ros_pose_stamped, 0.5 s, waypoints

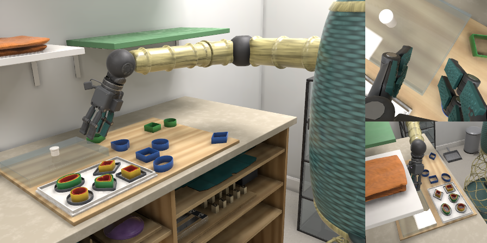R 849 36 95, 39 23 -89, 8 -97 -21, 53. Camera 47 834 469, 49 -82 -31, -86 -50 -4
pose: {position: {x: 0.8485, y: 0.0364, z: 0.0947}, orientation: {x: -0.973, y: -0.020, z: -0.200, w: 0.112}}
gripper: {position: 0.0527}

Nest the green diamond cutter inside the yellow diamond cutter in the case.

pose: {position: {x: 0.9282, y: -0.0387, z: 0.0858}, orientation: {x: -0.918, y: -0.223, z: -0.316, w: 0.091}}
